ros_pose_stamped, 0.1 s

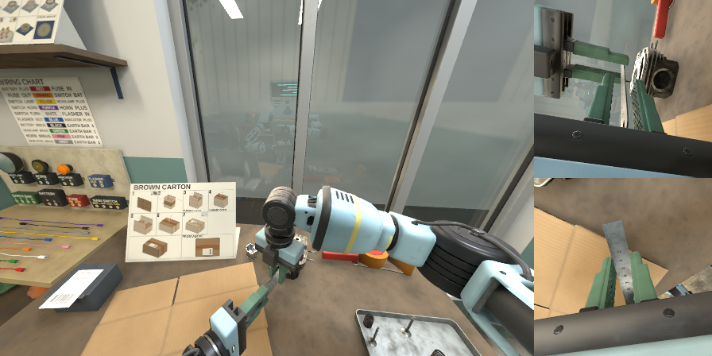R 527 -80 153, 1 2 -100, -69 -72 -1, 18. L 480 -36 148, 68 -74 -2, -1 2 -100, 22. Base. Head -7 23. Camera 205 -12 568, 91 -12 -39, -13 -99 0
right_pose: {position: {x: 0.5269, y: -0.0803, z: 0.1530}, orientation: {x: -0.929, y: 0.371, z: 0.000, w: 0.008}}
right_gripper: {position: 0.0183}
left_pose: {position: {x: 0.4799, y: -0.0365, z: 0.1481}, orientation: {x: -0.255, y: 0.668, z: -0.650, w: 0.257}}
left_gripper: {position: 0.0217}
base: {forward: 0.0000, left: 0.0000, turn_left: 0.000}
head: {pan: -0.129, tilt: 0.403}

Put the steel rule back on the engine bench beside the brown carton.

right_pose: {position: {x: 0.5268, y: -0.0801, z: 0.1532}, orientation: {x: -0.929, y: 0.371, z: 0.001, w: 0.008}}
right_gripper: {position: 0.0156}
left_pose: {position: {x: 0.4859, y: -0.0292, z: 0.1481}, orientation: {x: -0.254, y: 0.668, z: -0.650, w: 0.256}}
head: {pan: -0.127, tilt: 0.403}
